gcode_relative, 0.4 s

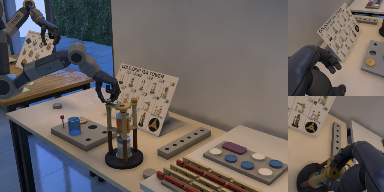R 431 -481 268, 0 0 -100, 98 -20 0, 20, tips 16 29 124, 24 63 125, 6 64 125, -10 42 56, -22 42 51. L 464 159 396, -24 -35 -91, -82 58 0, 32, tips 15 -24 124, 24 -70 125, 6 -70 125, -10 -40 66, -21 -39 60. Base. Camera -241 -1643 772, 56 76 -35, 80 -60 -2

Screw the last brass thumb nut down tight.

T1 G91 G1 X-0.5 Y-0.7 Z0.2 A0.2 B-0.2 C-44.1 S5.2
T2 G91 G1 X0.0 Y0.0 Z0.0 A0.0 B0.0 C0.0 S31.9
